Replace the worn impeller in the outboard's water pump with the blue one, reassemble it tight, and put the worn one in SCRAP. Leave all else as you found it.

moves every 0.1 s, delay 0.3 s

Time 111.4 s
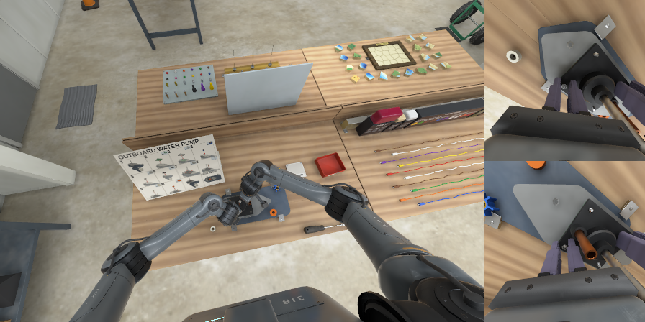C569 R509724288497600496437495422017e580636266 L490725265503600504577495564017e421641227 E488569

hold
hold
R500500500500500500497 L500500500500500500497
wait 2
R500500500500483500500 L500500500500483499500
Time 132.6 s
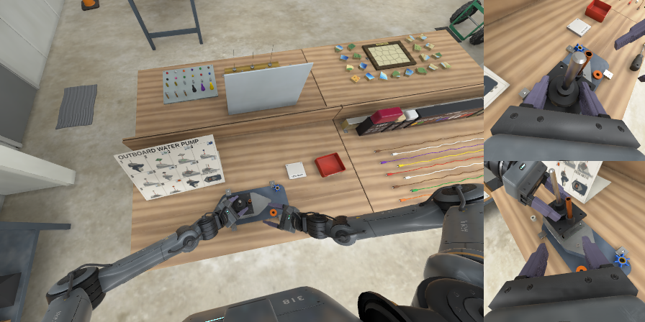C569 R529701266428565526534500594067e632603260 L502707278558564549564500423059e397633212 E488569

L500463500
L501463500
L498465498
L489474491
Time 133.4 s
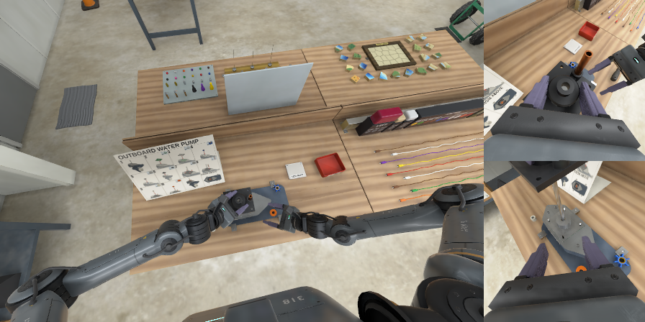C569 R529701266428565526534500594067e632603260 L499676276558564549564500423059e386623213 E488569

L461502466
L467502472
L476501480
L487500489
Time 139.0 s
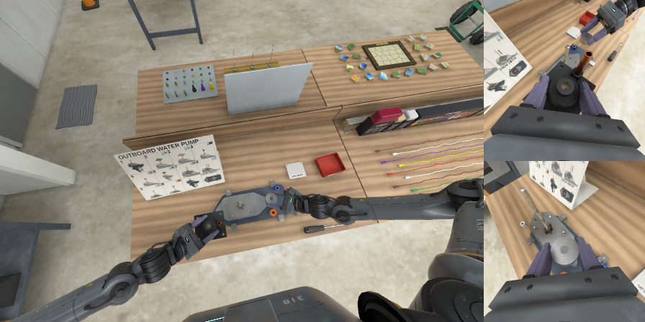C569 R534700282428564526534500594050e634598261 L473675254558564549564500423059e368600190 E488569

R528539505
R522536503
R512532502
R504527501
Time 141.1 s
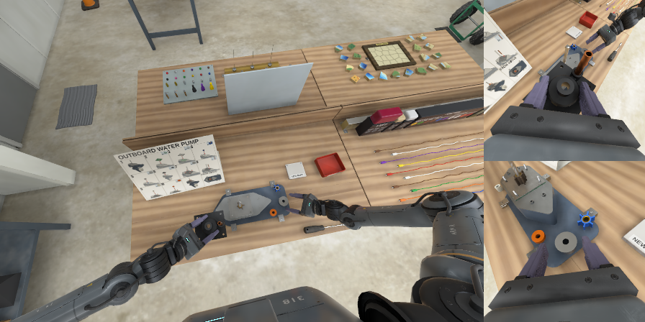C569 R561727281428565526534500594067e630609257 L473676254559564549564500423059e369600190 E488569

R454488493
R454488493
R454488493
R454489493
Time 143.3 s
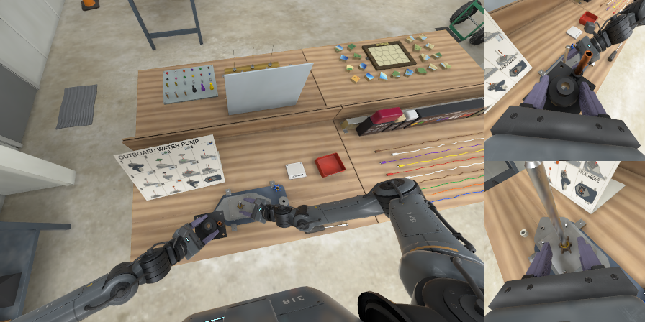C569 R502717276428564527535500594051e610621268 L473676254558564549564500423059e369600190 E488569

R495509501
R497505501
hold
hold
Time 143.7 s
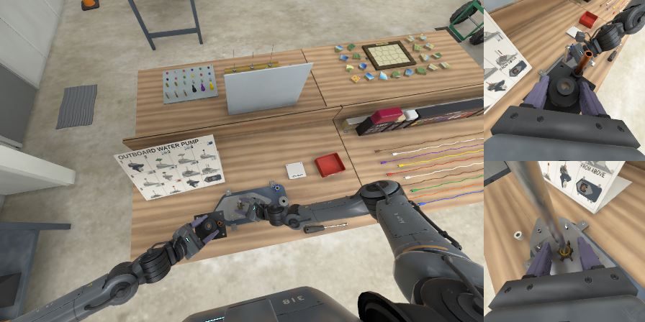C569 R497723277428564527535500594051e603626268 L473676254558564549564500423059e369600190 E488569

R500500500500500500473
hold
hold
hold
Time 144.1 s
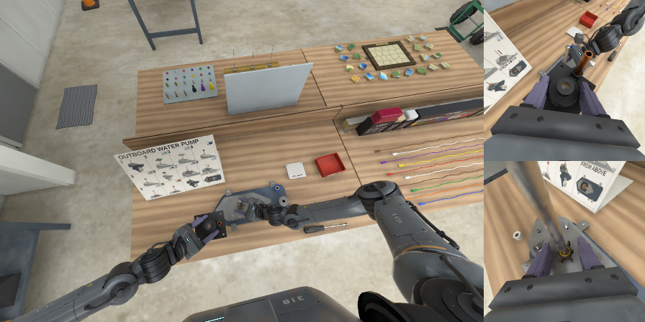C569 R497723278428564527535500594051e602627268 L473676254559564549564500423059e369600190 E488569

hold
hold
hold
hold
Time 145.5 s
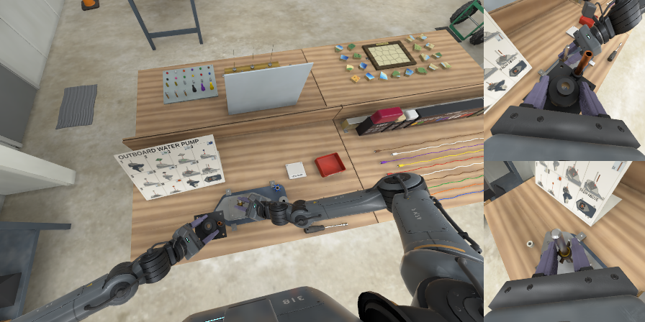C569 R497702278428564527535500594029e611617272 L473676254559564549564500423059e369600190 E488569

R503464501
R509469504500502500500
R525481511500508500500
R539496517500513500500
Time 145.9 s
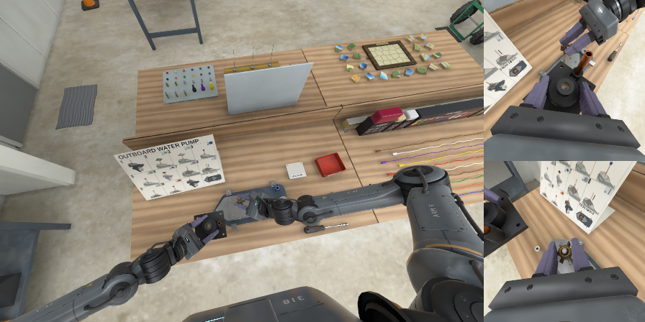C569 R497685278428564527535500594029e616609274 L473675254559564549564500423059e369599190 E488569

R546506521500515500500
R548510523500514500500e522487480
R548513524500513500500e519485484
R548516523500512499500e516488484
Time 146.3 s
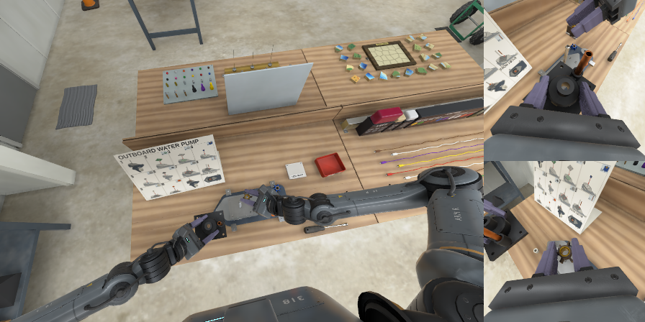C569 R507676282431564534545500589029e626602269 L473676254559564549564500423059e369600190 E488569

R547518523499511499500
R547517523499510499500
R547516523500510499500
R547517522500510500500
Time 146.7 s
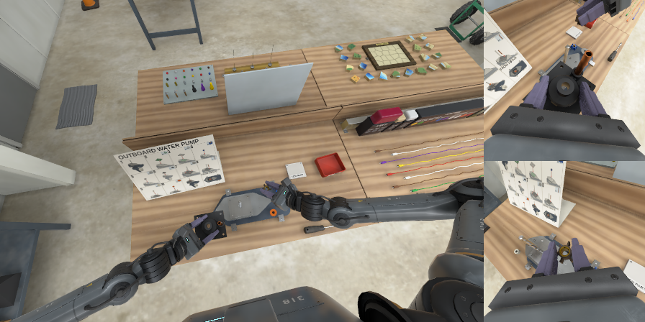C569 R528682292440564547562500579029e635596261 L473676254559564549564500423059e369600190 E488569

R547517522500510500500
R547516523500511499500
R547516523499511499500
R547517523499510499500
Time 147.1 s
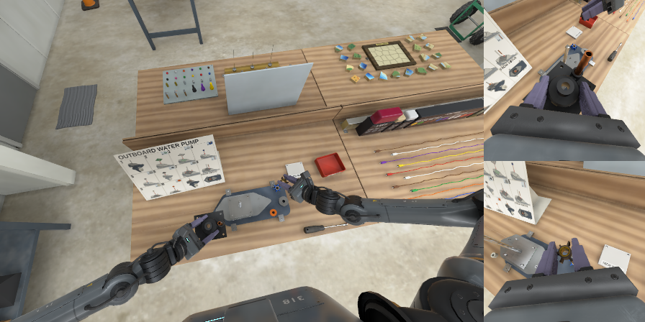C569 R549690302448565555573500568029e640592255 L473676254559564549564500423059e369600190 E488569

R547517523500510499500
R547517522500511500500e498502503
R547517521499511500500
R546516523499510499500
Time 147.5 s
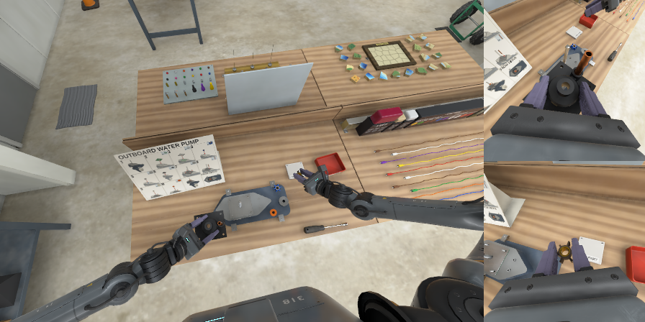C569 R569697312458566562583500556029e642590252 L473676254559564549564500423059e369600190 E488569

R547517522499510499500
R547516522500511500500
R547516522500511499500
R547517522499510499500
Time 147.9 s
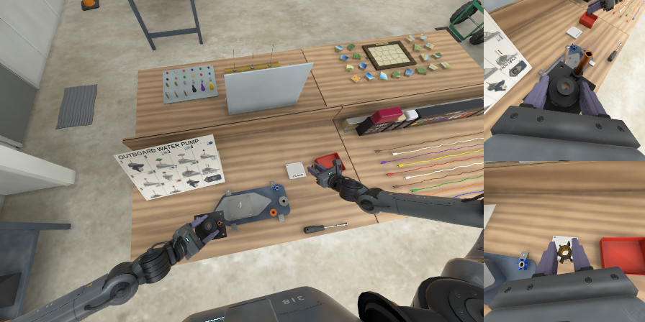C569 R590704321468567567591500542029e641591253 L473676254559564549564500423059e369600190 E488569

R547517522499510500500
R545517520500510500500
R534519515500508499500
R522523510500505499500
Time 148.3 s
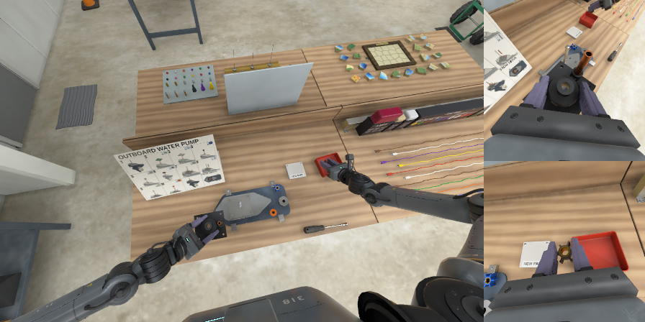C569 R611712331480568571596500528029e639596254 L473676254558564549564500423059e369600190 E488569

R511528505500503500500
R503530501
R500529500
R500526501
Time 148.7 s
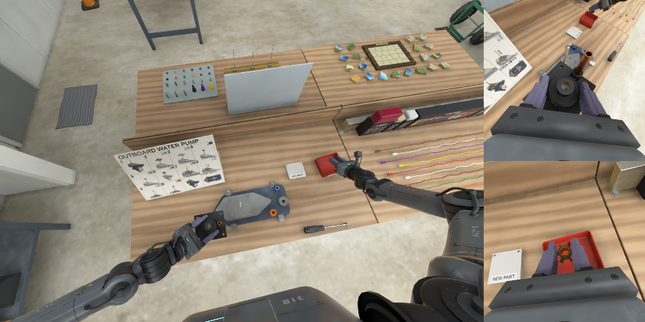C569 R627721338488568572599500517029e633604257 L473676254558564549564500423059e369600190 E488569

R500519500
R499514500500500499522
hold
hold
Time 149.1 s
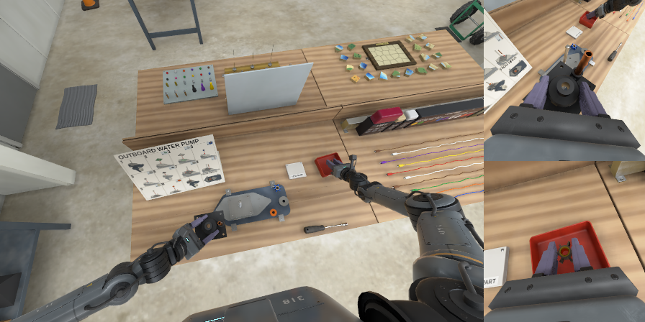C569 R628733339488568573599500516029e623618257 L473676254558564549564500423059e369600190 E488569

hold
R501500500
hold
hold
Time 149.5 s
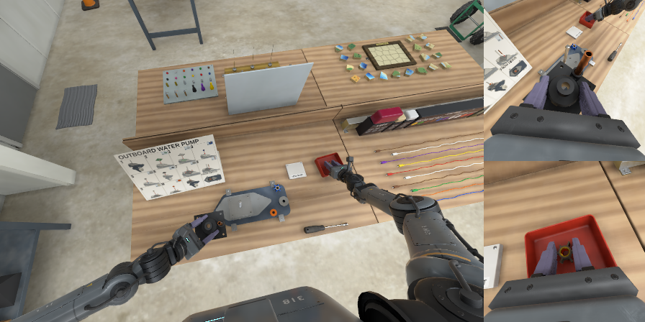C569 R627737339489568572599500516039e618623257 L473676254559564549564500423059e369600190 E488569

hold
R501488497501500500500
R500475493503500501500
R498470490503499501500e529468500
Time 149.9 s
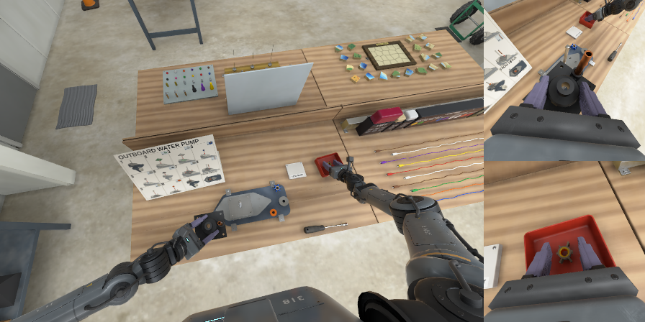C569 R627737339489568572599500516051e618623257 L473676254559564549564500423059e369600190 E488569

R488475487503497501500
R470486483502493501500
R457497478500490500500
R451501476500489500500
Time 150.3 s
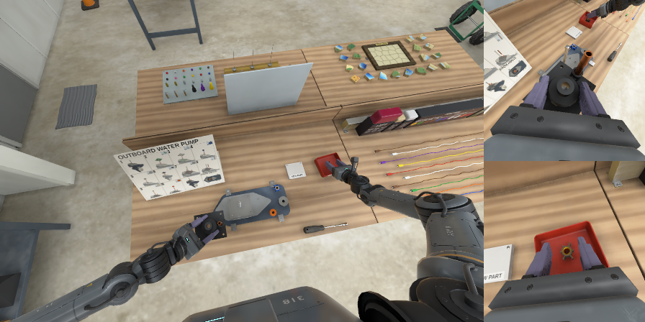C569 R626727335488565575599500517051e628613256 L473676254559564549564500423059e368600190 E488569

R450502476500488500500
R450503475500488500500
R449502476500488501500
R449502475500488501500e494504505
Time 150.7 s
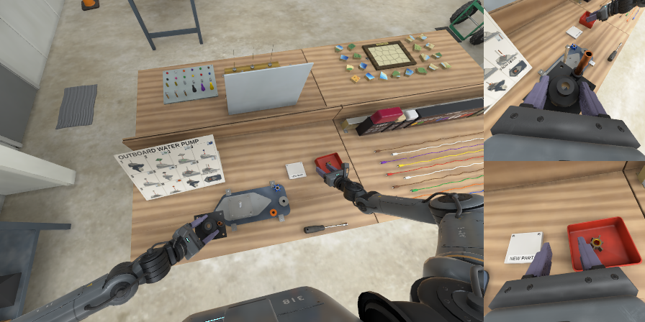C569 R608725326477564573595500531051e632608255 L473676254559564549564500423059e369600190 E488569

R450502475500488500500
R450502476500488500500
R451502475500489500500
R451502475500489501500
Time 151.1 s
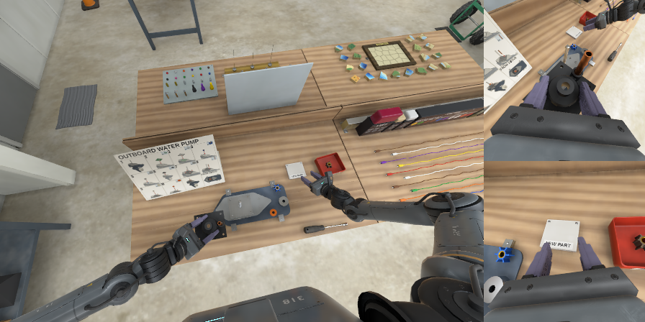C569 R586726315464564567588500547051e630609256 L473676254559564549564500423059e369600190 E488569

R452502476500489501500
R460502479500490500500e489508507
R470501484500492500500
R484500492
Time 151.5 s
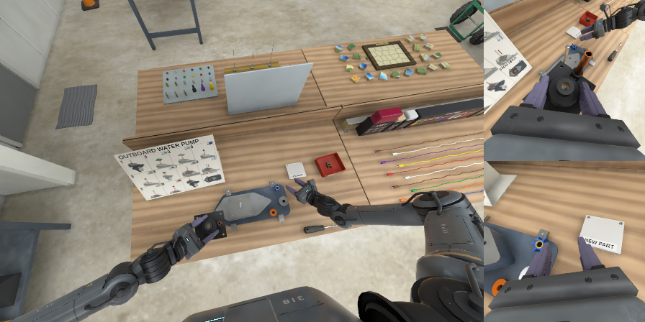C569 R564727304453564560579500562051e627613258 L473676254558564549564500423059e369600190 E488569

R495500498
hold
hold
hold
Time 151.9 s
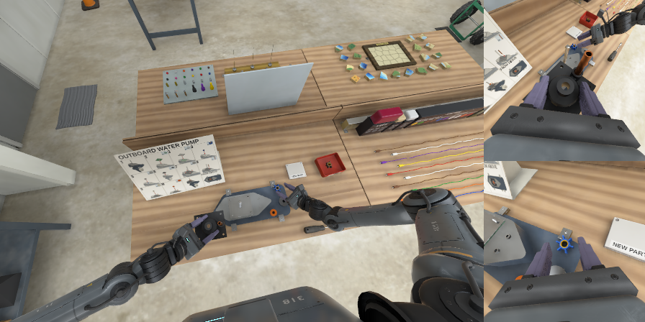C569 R553727299448564556573500568051e623615260 L473676254559564549564500423059e369600190 E488569

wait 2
R498504502503497500500
R496508504507495501500
R493511505509493502500
R493511505509492502500
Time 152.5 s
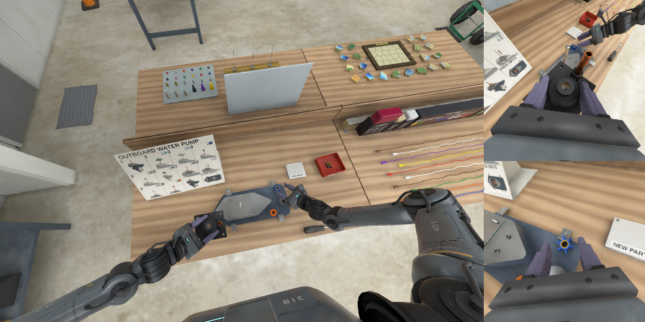C569 R553727299447564556573500569051e623615260 L473676254559564549564500423059e369600190 E488569

R494509505507495501500
R495508504504498501497
R495508504
R496507504500499500500
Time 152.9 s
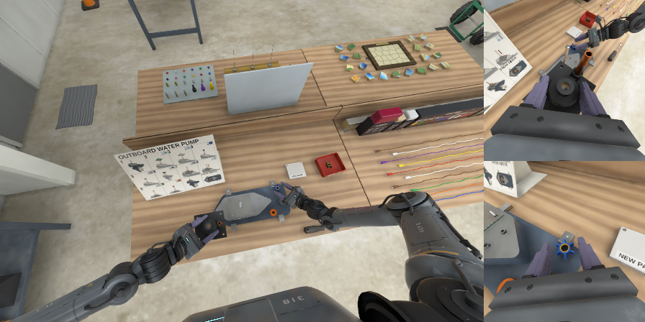C569 R550732301440555558565492576051e617622259 L473676254558564549564500423059e369600190 E488569

R497504504
hold
hold
hold
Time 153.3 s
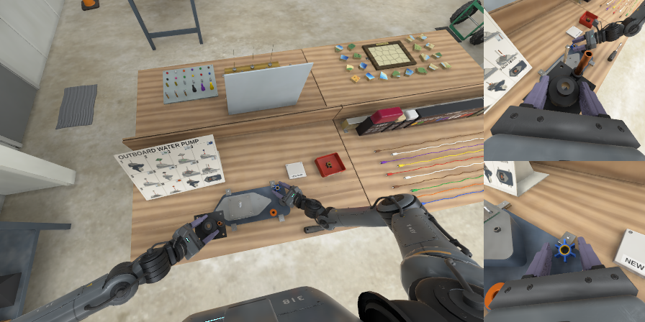C569 R548735303438553558564491577051e613626258 L473676254559564549564500423059e369600190 E488569

hold
R500500500500500500497
R500500500500500500497
R500500500500500500497
R500500500500500500497
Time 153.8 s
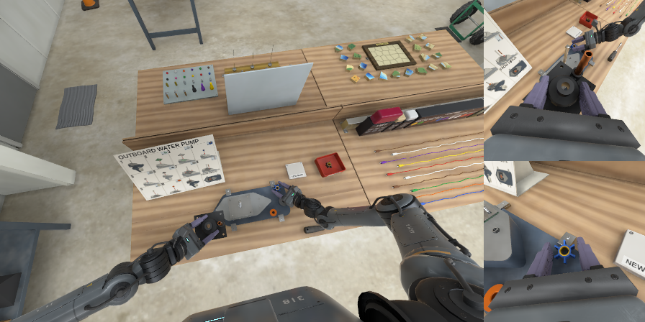C569 R548735303438554558564491577048e613626258 L473676254559564549564500423059e369600190 E488569

R500500500500500500497
R500500500500500500497
R500500500500500500497
R500500500500500500497
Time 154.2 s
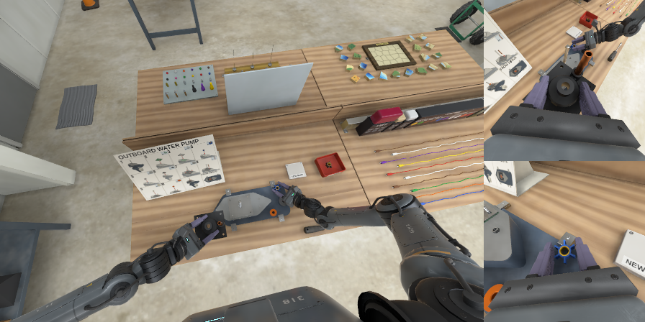C569 R548735303438554558564491577042e613626258 L473676254559564549564500423059e369600190 E488569

R500500500500500500497
R500498500500500500497
R500490501496500499497
R500481501492501498497
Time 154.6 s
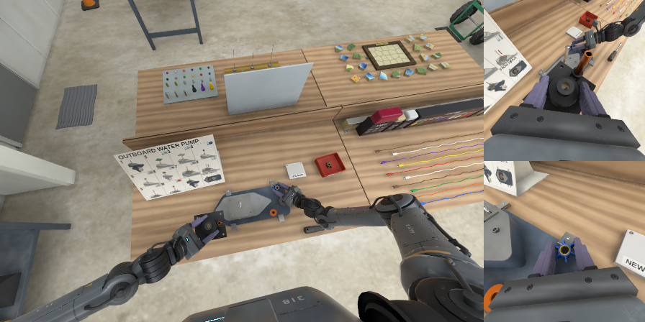C569 R548735303438554558564491577037e613626258 L473676254559564549564500423059e369600190 E488569

R499474501491500497497
R494470497491498497497
R484465492494496498497
R476461488497494499497e513473510
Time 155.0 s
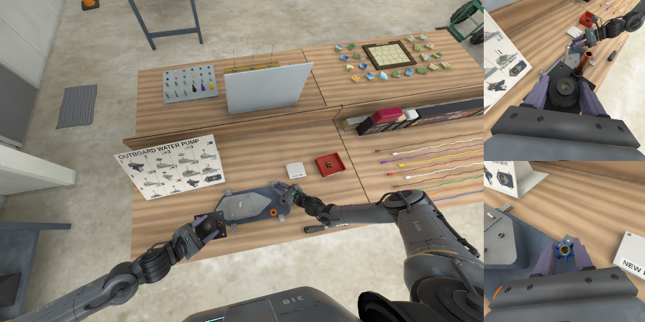C569 R548731303440558555564494576034e617621261 L473675254559564549564500423059e369600190 E488569

R471460485498492500497
R469459485499492501497
R469459484500492501497
R469459484500492500497
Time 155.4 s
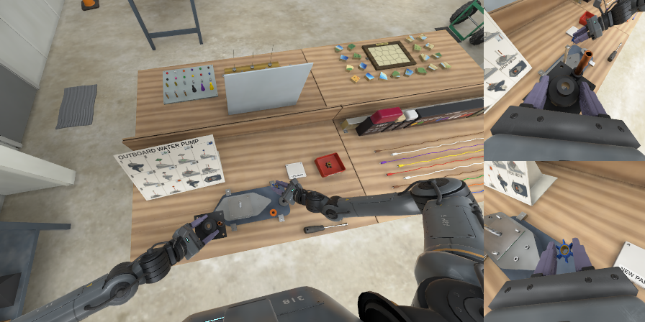C569 R542716300439565546560499580032e625607266 L473676254559564549564500423059e368600190 E488569

R469459485500492500497
R469459485500492500497
R469462484500492500497e497488510
R468466483500493500497e492492513
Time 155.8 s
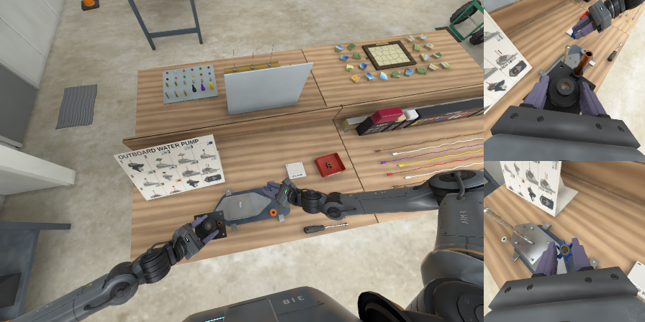C569 R528697293434565538550500587030e629599268 L473675254559564549564500423059e368599190 E488569

R468477483500494501497e487500514
R467488483500495501497
R467496484500497500497
R468501484500498500500
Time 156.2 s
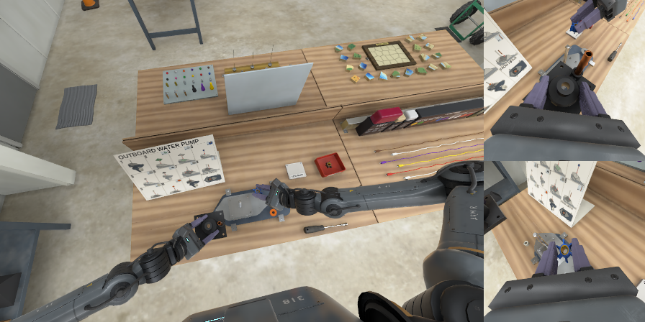C569 R514681286430565530540500592029e628595271 L473676254559564549564500423059e369600190 E488569

R478505488500499500497
R489507494
R497505499
R500502500500499501497
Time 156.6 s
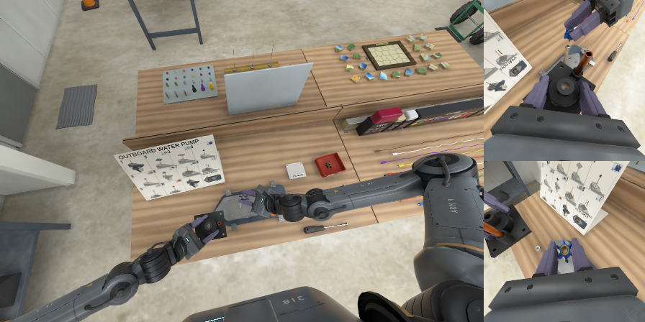C569 R500678279428565527534500594029e618600278 L473676254558564549564500423059e369600190 E488569

hold
R501500500500500500500
hold
R499500500500500500497
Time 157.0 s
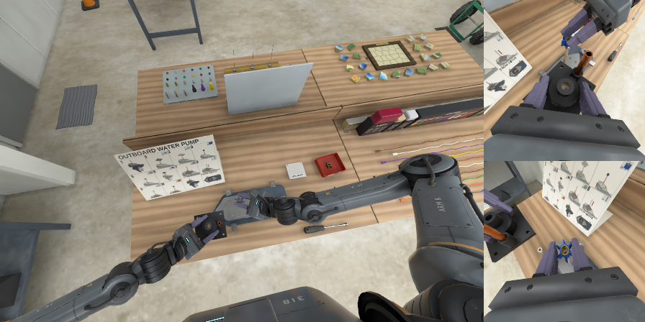C569 R497680278428564526534500594028e615603278 L473676254559564549564500423059e369600190 E488569

R500501500500500500490
R500503500500500500490
R501506500500500500490
R501508500500500500490
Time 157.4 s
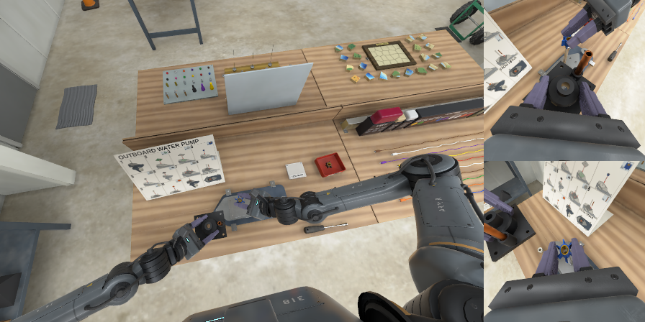C569 R497680278428564526534500594028e615603278 L473676254559564549564500423059e369600190 E488569

R501509500500500500490
R502511500500500499490
R501514500499500499490
R501514500499500498490
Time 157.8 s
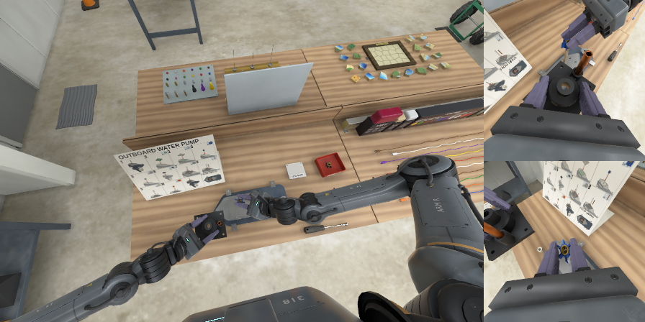C569 R497682277427564526534500594025e615604278 L473676254559564549564500423059e369600190 E488569

R501514500500500497490
R501509500500500498490
R501504500499500499490
R501503500499500499490
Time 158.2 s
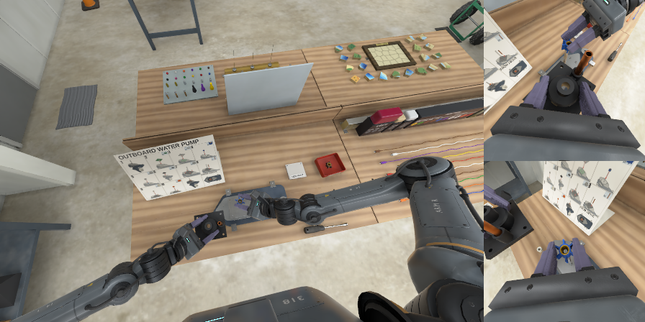C569 R497685277427564526534500594033e615605277 L473676254558564549564500423059e369600190 E488569

R501503500500500499490
R501503500500500499490
hold
hold
R501508500
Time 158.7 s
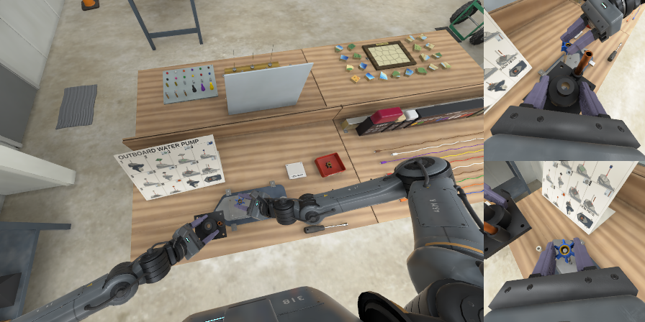C569 R497685277428564526534500594036e614605278 L473676254559564549564500423059e369600190 E488569

R501514500
R501521500
R501528500e489512500
R501535500e486515500
R501539500
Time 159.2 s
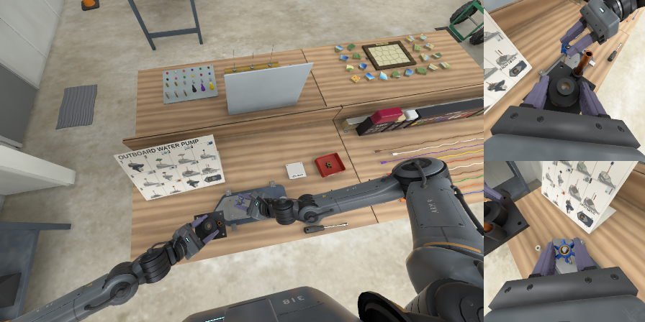C569 R497688277427564526534500594036e614607277 L473676254558564549564500423059e369600190 E488569

R501541500
R501541500
R501542500
R501540500
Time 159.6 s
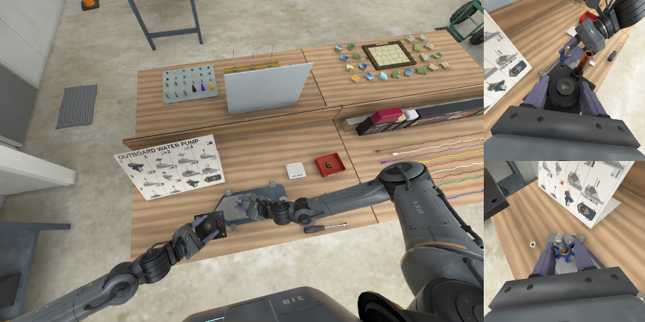C569 R497701277427564526533500594036e609612277 L473675254559564549564500423059e368600190 E488569

R501534500
R501526500
R501519500
R501514500
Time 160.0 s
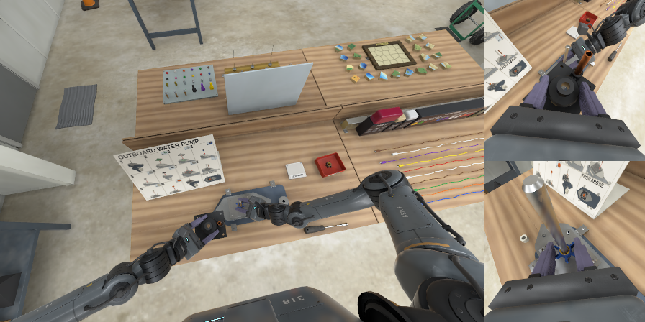C569 R497717277427564526534500594036e603620274 L473675254558564549564500423059e368600190 E488569

R500507501
R500502501
hold
hold
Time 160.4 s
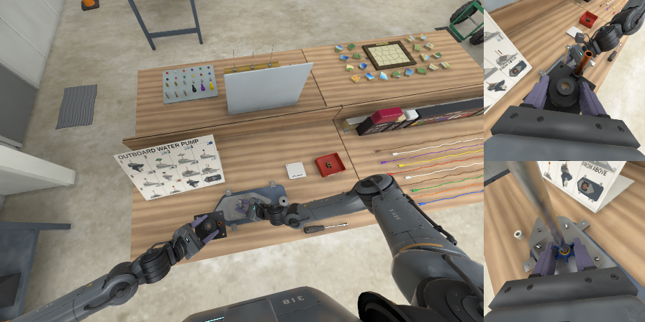C569 R497723277427564526534500594036e600624272 L473675254559564549564500423059e368600190 E488569

R500502501500500500514
hold
hold
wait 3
R505495498
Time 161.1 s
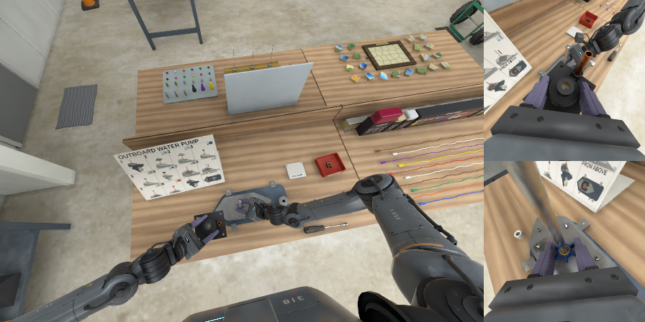C569 R498723278428564525534500594046e600624272 L473675254559564549564500423059e368599190 E488569

R513486495
R522481494500501499516e521484502
R527480495
R533487497e531484491
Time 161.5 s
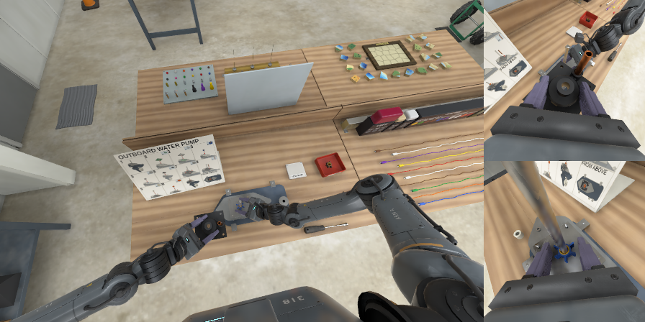C569 R498722277428564525533500594050e600624272 L473675254558564549564500423059e369599190 E488569

R543499502e534487484
R550508506
R552512508
R551512509
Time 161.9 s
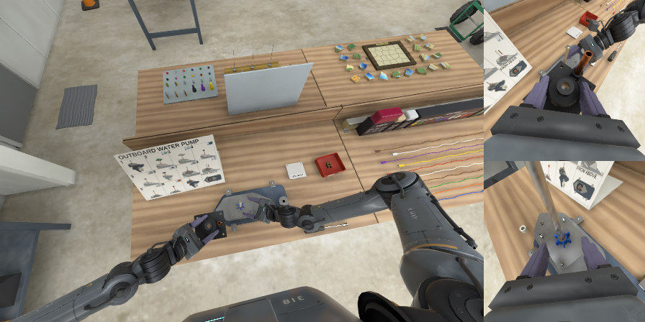C569 R510715275429565526534500594066e612617271 L473676254559564549564500423059e369600190 E488569

R552513509
R551513509e518492484
R551512508
R547511507
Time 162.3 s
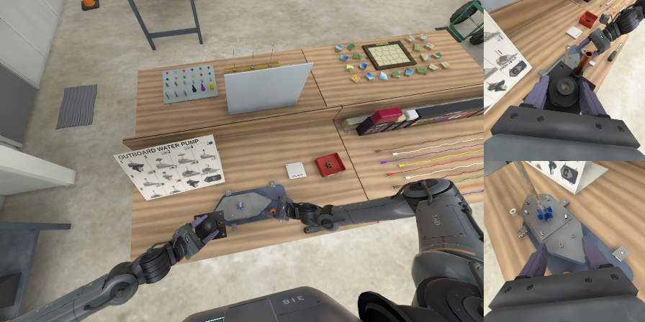C569 R532719278429565526534500594066e623611265 L473675254559564549564500423059e368599190 E488569

R538509507
R524506505
R510503501
hold
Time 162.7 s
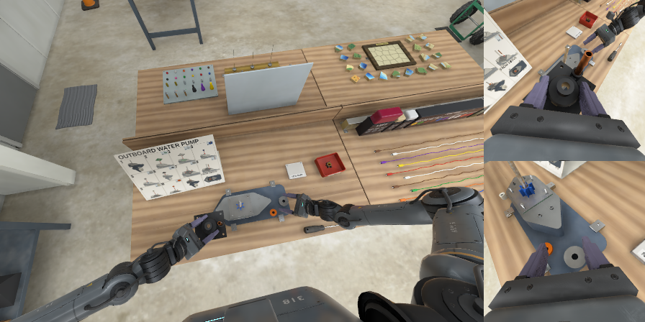C569 R554725281428565526534500594066e630608259 L473676254559564549564500423059e369600190 E488569

hold
hold
hold
hold
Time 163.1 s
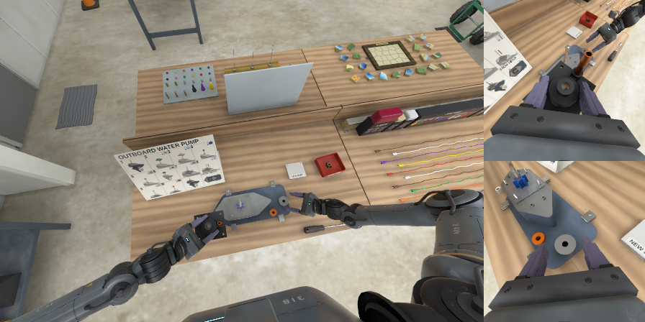C569 R561726282428565526534500594066e631608257 L473676254559564549564500423059e369600190 E488569

hold
R494509502
R489518503500500501500
R487518503
R490515503
R493513503
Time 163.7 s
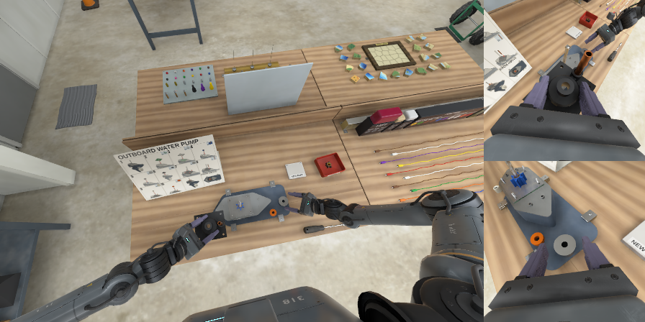C569 R559729283428565526534500594066e629609258 L473676254559564549564500423059e368600190 E488569

R494510502
R497505502
R499502501
hold
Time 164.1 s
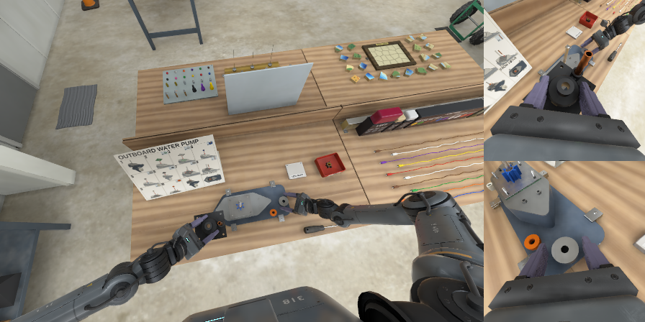C569 R555735284428564526534501594066e624616258 L473676254558564549564500423059e369600190 E488569

R500500500501500500477
hold
hold
hold
